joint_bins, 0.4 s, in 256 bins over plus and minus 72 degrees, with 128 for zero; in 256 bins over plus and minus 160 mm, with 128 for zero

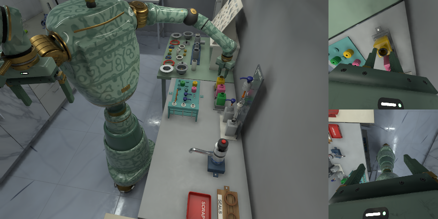R joints 158 78 -118 124 -117 146 -144, 279 -361 522, 0 0 -100, -72 -69 0, 110. L joints 74 65 -105 54 122 -70 89, 421 600 123, 0 0 -100, 99 -12 0, 35. Torso joints 458. Base. Camera 782 -453 880, -44 53 -72, 78 63 -1

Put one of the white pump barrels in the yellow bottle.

128 128 128 128 128 128 128 255 137 136 126 161 113 125 154 82 128 128 128 128
